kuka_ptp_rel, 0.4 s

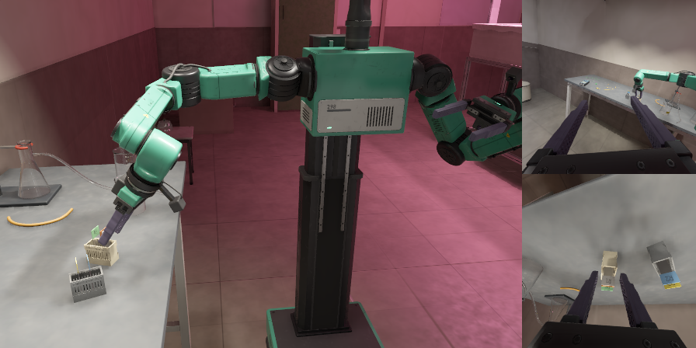R joints 56 89 -65 79 -123 88 -77, 337 -601 73, -19 -53 -82, 94 -34 0, 40. L joints -13 30 23 129 -70 68 -37, 370 109 292, 42 -90 -7, -86 -42 30, 80. Torso joints 783. Camera 1136 -383 510, -92 11 -37, 12 99 0

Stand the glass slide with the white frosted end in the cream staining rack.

R: PTP_REL {A1 2.33, A2 2.53, A3 2.90, A4 3.20, A5 0.16, A6 4.19, A7 -3.12}
R: GRIP(66.3)
L: PTP_REL {A1 -0.09, A2 -0.05, A3 0.10, A4 0.05, A5 0.05, A6 0.06, A7 -0.04}
